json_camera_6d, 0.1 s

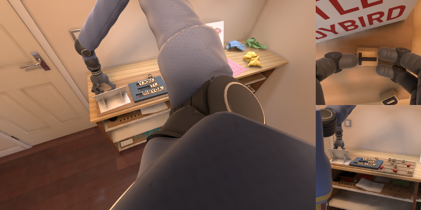R -383 -91 941, -1 62 79, -99 12 -10, 28, tips 0 -28 158, 15 23 160, -15 23 160. Base. Head -59 51. Camera 709, 0 -63 -78
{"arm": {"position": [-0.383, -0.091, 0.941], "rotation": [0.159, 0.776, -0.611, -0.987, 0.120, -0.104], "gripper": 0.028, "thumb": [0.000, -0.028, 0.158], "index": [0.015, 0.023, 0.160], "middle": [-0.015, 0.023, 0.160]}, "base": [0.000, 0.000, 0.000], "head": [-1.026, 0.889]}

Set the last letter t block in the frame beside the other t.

{"arm": {"position": [-0.380, -0.108, 0.920], "rotation": [0.176, 0.773, -0.609, -0.984, 0.128, -0.121], "gripper": 0.014, "thumb": [0.000, -0.025, 0.157], "index": [0.015, 0.021, 0.159], "middle": [-0.015, 0.021, 0.159]}, "base": [0.000, 0.000, 0.000], "head": [-1.024, 0.889]}
